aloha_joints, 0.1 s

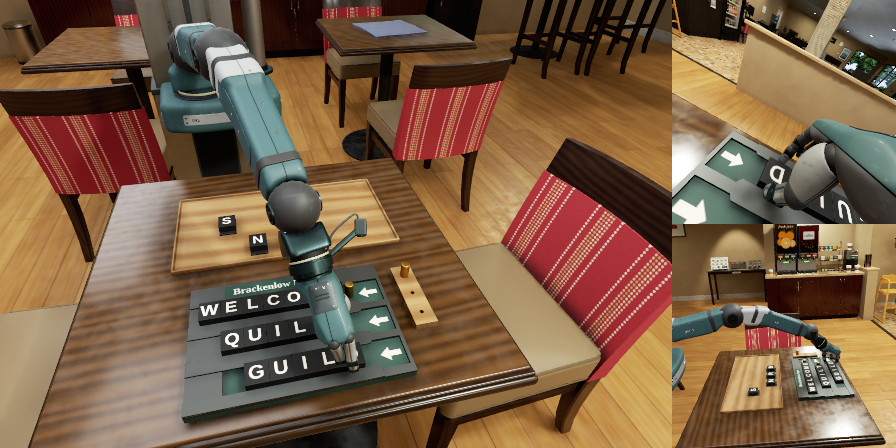R joints -8 72 43 25 24, 849 139 794, 5 25 -97, 98 -19 1, 20, tips 15 22 125, 16 71 126, 6 44 65. Torso joints 556. Camera 1182 -1 1328, -74 25 -62, 32 95 1
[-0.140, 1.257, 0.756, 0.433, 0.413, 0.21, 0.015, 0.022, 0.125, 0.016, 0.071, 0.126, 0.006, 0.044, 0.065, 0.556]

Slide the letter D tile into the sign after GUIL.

[-0.114, 1.240, 0.790, 0.423, 0.381, 0.05, 0.015, 0.029, 0.124, 0.016, 0.064, 0.125, 0.006, 0.044, 0.065, 0.555]
